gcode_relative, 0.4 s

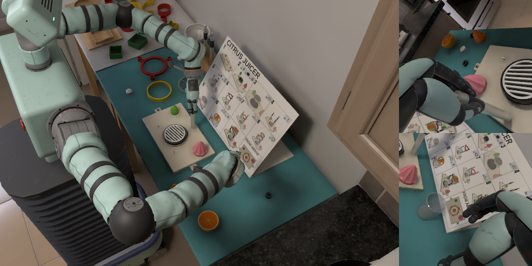R 392 -397 992, 0 1 -100, 76 65 0, 65, tips 12 0 104, 17 78 106, 4 78 105. L 434 -80 933, 0 1 -100, 39 92 1, 8, tips 14 -30 104, 18 -50 105, 3 -50 105. Base. Camera 33 -878 1999, 28 52 -81, 88 -48 -1

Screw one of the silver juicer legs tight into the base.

T1 G91 G1 X0.3 Y-0.1 Z-0.2 A0.0 B0.0 C0.0 S65.2
T2 G91 G1 X0.1 Y-0.4 Z-0.1 A0.1 B0.1 C-45.4 S0.0
T2 M100 (thumb) -1.7 2.7 1.9
T2 M100 (index) -0.3 -1.7 0.5
T2 M100 (middle) -0.7 -1.9 1.1
